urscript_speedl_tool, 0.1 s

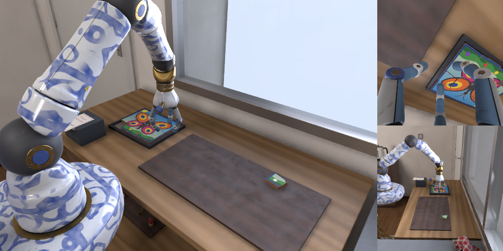R -86 514 872, 0 100 2, -78 -1 63, 57, tips 0 -36 147, 31 19 147, -31 19 147. Base. Camera 576, -1 51 86, 100 2 0

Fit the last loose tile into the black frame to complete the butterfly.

speedl(in_tool([-0.037, -0.286, -0.001, 0.02, 0.01, 0.87]), a=5)
rq_move(152)
set_thumb([0.000, 0.000, 0.000])
set_index([0.000, 0.000, 0.000])
set_middle([0.000, 0.000, 0.000])
set_base([0.000, 0.000, 0.00])
